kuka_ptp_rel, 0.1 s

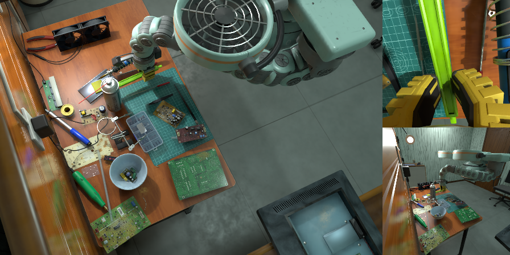R joints 100 33 14 1 -3 -34 -44, -9 -423 61, 4 0 -100, -100 -7 -4, 15. Torso joints 428. Camera 574 -636 1167, -29 23 -93, 43 90 9

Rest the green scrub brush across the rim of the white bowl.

PTP_REL {A1 -0.13, A2 0.15, A3 0.04, A4 0.01, A5 -0.24, A6 -0.14, A7 0.01}
GRIP(12.5)
SET_torso({t1 10.0})
